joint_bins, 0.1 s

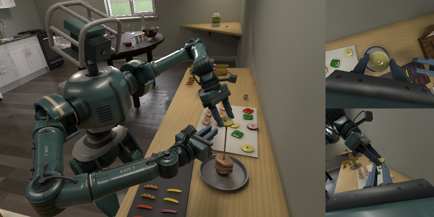R joints 83 34 -88 91 -4 23 -91, 529 61 283, 16 99 -3, 99 -16 -1, 14. L joints 119 43 -104 104 -92 72 52, 537 162 273, 49 -8 -87, -18 -98 0, 57. Torso joints 377. Base. Camera 764 -464 704, -56 67 -50, 80 60 -9

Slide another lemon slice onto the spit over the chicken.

128 128 128 128 128 128 128 33 126 126 128 126 127 127 128 132 128 128 128 128
